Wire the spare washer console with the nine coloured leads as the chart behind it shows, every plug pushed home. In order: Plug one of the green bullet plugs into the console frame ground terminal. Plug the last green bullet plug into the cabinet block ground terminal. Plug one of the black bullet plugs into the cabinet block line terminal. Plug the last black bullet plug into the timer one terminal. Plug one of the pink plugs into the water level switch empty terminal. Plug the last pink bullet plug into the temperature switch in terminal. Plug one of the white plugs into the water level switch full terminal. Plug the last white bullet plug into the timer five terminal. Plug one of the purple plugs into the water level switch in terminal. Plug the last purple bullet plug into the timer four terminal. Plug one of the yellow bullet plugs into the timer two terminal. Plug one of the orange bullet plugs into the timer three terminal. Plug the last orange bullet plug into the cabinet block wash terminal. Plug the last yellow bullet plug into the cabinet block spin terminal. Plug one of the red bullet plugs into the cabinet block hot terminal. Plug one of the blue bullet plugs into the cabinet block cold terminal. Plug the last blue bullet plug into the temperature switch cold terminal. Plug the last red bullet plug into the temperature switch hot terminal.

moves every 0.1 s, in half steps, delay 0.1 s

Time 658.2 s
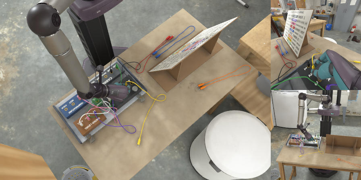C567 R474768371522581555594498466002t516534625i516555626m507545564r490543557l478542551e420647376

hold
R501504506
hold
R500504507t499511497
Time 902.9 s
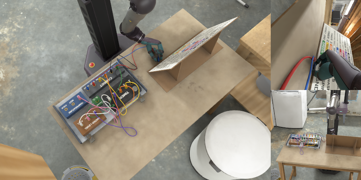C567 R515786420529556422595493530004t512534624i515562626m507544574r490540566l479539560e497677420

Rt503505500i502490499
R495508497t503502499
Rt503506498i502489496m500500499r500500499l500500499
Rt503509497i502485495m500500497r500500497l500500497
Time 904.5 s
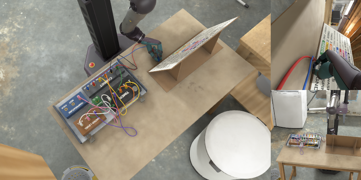C567 R515786420528557423595493530000t514537624i516559626m507544564r490541558l479540552e497676420

R497476505t501507498i501491497r500501499
R497470508t501506499i500493498m500499502r500501501l500500501
R496466509m500499503r500500502l500499502
R494462513t501507498m500499504
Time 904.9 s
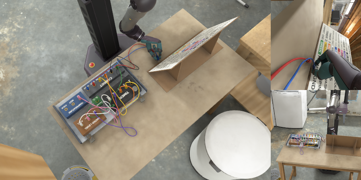C567 R515783420528557423595494530001t514535625i516557626m507545563r490542557l478541552e497673420

R492456514r500500502l501499502
R492450514
R492444514
R494444513
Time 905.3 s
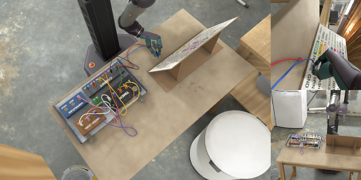C567 R514776422528557423595494530001t514535625i516557626m507544567r490542560l479540554e498667420

R493444510
R495452507e493452500
R498462503
R497478500
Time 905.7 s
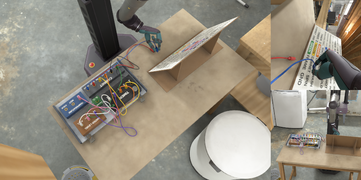C567 R513767424528557423595494530001t514535625i516557626m507544567r490542560l479540554e497659421

hold
R497496500
hold
hold
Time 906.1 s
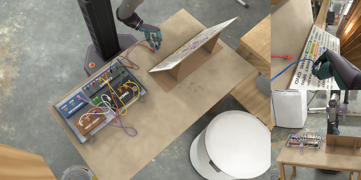C567 R513764424528557423595494530001t514535625i516557626m507544567r490542560l479540554e497656421

R500482500
R498464499
R489446495
R478440489499498504500
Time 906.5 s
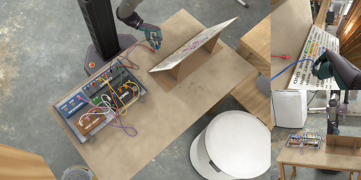C567 R513762424528557423595494530001t514535625i516557626m507544567r490542560l479540554e496653421

R473454483500496517500
R471472479500494532500
R467486477499494543500
R462492473500494549500
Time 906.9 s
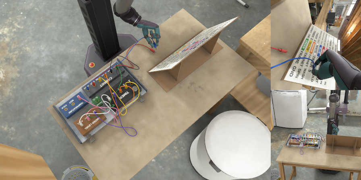C567 R510754421525559423595501532001t514535625i516557626m507544567r490542560l479540554e495640425

R456494472500494549500t500509497
R453496469500494549500t500510497
R451496468500494549500t501511497i501492498m500500499r500500499l500501499
R451496465501496550500i502490497m500500498r500500498
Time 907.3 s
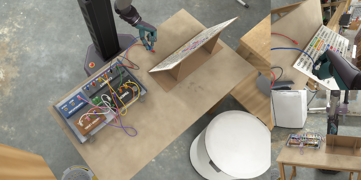C567 R502753417510564424589528535000t513536624i516558626m507544567r490542560l479540554e496626434

R449496464501498550500t502511497i502489497m500500497r500501497l500501498
R448496463501500550500i502488496l500501498
R446498462503504548500t502510497m500501498r500501498
R446498462503506548500
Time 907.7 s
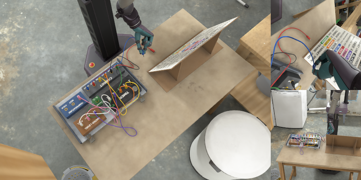C567 R494753411494564424577552537000t513536624i516558627m507544565r490543557l478541552e497618442

R444498461503508548500
R443498460501510547500
R441498458501514547500
R442500457499518546500
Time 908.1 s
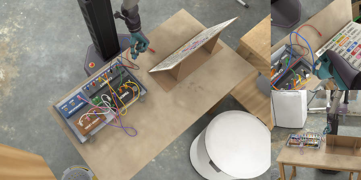C567 R484753404473561425561571535000t513536624i516557626m507545564r490543556l478542551e500616448

R442500457500524544500
R442500457500528542500
R441500456501532537500t503511497i502490497m500500499l500500499
R441502456500534534500
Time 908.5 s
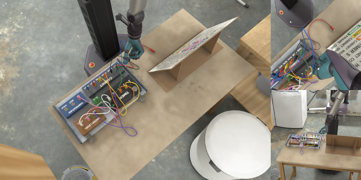C567 R473753397450551430545584529000t513536624i516557626m507545564r490543556l478542551e507621451

R442502457498538530500
R443502455498540528500
R445500456495544524500t501508498i500492498m500500501l501500501
R447500458496544519500t502506498i500494498m500499502r500499501l501499502
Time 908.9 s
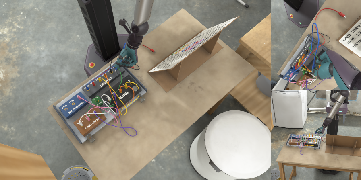C567 R463752390428539443534592521000t513536625i517558627m507545563r490543556l478542551e511630449

R448500459494546515500i500493498m499499503r500499503l501499503e499552460
R450500460494546513500t502507498m499499503e491550454
R452500461494548508500t501507498m500500503e485544452
R453500462494548505500
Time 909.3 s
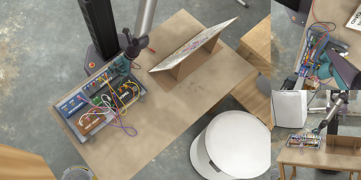C567 R454752383412530464528596510000t514536624i516558627m506544566r490542559l479541553e511638442

R452500464492548501500
R454500465490548500500
R455498466491548499500r500499501l500499501
R455498466491548496500
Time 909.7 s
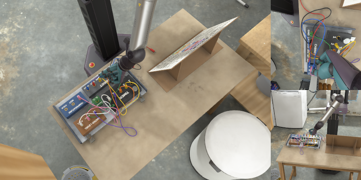C567 R446752378404527489527596498000t514536624i516558627m507544567r490542559l479541554e507644434

R457496467490546493500
R457496467489546492500
R459496468489546492500
R460496470487546491500
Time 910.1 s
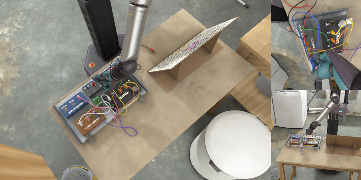C567 R439752373405529514527595485000t514536624i516558627m507544568r490541560l478540555e499647425

R459496471486546488500
R461496472485546487500
R460496474486544485500
R461496475484544484500
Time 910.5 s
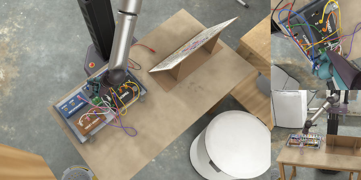C567 R433752369414537536527592471000t514536624i516558627m507544568r490541560l478540555e489648417

R461494475484544484500
R461494475483542483500
R462494478483542483500
R463494479482542480500
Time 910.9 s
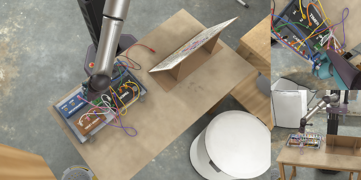C567 R427752365430548553526586456000t514536624i516558627m507544568r490541560l478540555e478648412

R463494479481542479500e441492483
R462494481481540479500e440492485
R464494482479540481500
R464494482478538479500
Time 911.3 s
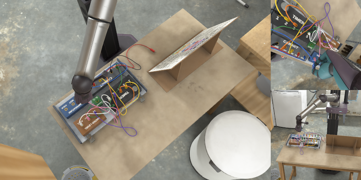C567 R422751361450561561523578441000t514536624i516558627m507544568r490541560l478540555e468646409

R466494483479538478500
R464494485477538477500
R466494486477538477500
R466494486476536478500
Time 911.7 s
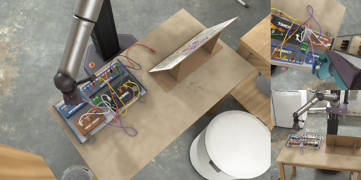C567 R417751358473573562517567428000t514536624i516558627m507544568r490541560l478540555e457643408

R468494487475536477500
R466496489475536477500
R466496489473534476500
R466496489473534476500
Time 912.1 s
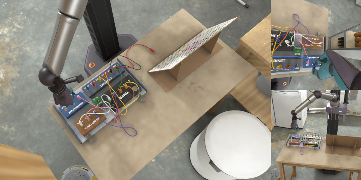C567 R412751355496584554508555417000t514536624i516558627m507544568r490541560l478540555e446639409

R467496491471534475500
R470494491471532475500
R470496494470532476500
R471498492470530476500
